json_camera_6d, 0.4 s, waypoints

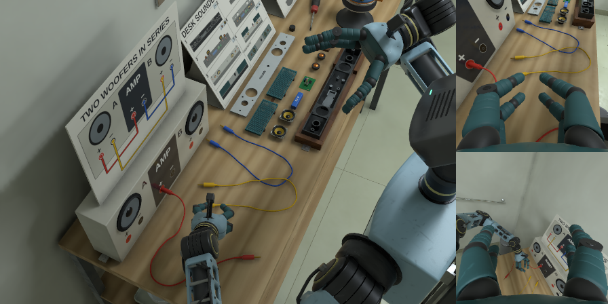R 182 -138 897, -86 50 -6, -51 -84 19, 112, tips 19 -66 131, 19 66 131, -19 66 131, -19 -66 131. L -34 158 1311, 12 -22 97, 99 12 -9, 22, tips 19 19 131, 19 -19 131, -19 -19 131, -19 19 131. Base. Camera 1266, -1 -58 -81
{"right": {"position": [0.182, -0.138, 0.897], "rotation": [-0.043, -0.192, -0.980, -0.507, -0.842, 0.187], "gripper": 0.112, "thumb": [0.019, -0.066, 0.131], "index": [0.019, 0.066, 0.131], "middle": [-0.019, 0.066, 0.131], "ring": [-0.019, -0.066, 0.131]}, "left": {"position": [-0.034, 0.158, 1.311], "rotation": [0.094, -0.967, -0.236, 0.988, 0.120, -0.094], "gripper": 0.022, "thumb": [0.019, 0.019, 0.131], "index": [0.019, -0.019, 0.131], "middle": [-0.019, -0.019, 0.131], "ring": [-0.019, 0.019, 0.131]}, "base": [0.000, 0.000, 0.000]}

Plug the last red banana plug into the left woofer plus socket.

{"right": {"position": [0.182, -0.138, 0.897], "rotation": [-0.042, -0.192, -0.981, -0.506, -0.842, 0.186], "gripper": 0.112, "thumb": [0.019, -0.066, 0.131], "index": [0.019, 0.066, 0.131], "middle": [-0.019, 0.066, 0.131], "ring": [-0.019, -0.066, 0.131]}, "left": {"position": [0.003, 0.188, 1.291], "rotation": [0.328, -0.862, -0.386, 0.811, 0.467, -0.353], "gripper": 0.022, "thumb": [0.019, 0.019, 0.131], "index": [0.019, -0.020, 0.131], "middle": [-0.019, -0.020, 0.131], "ring": [-0.019, 0.020, 0.131]}, "base": [0.000, 0.000, 0.000]}
